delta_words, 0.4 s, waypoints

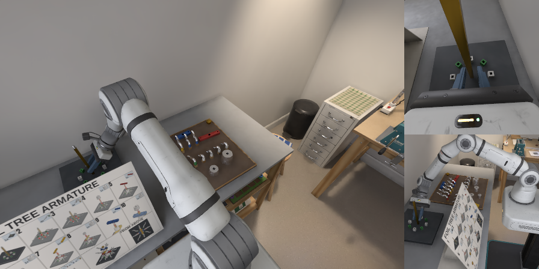R -491 714 487, -61 66 -44, -58 1 82, 26. Base. Camera 781, 0 72 69, 100 0 0

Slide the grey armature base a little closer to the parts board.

R right 0 tipaway 0 close 26 B500500500
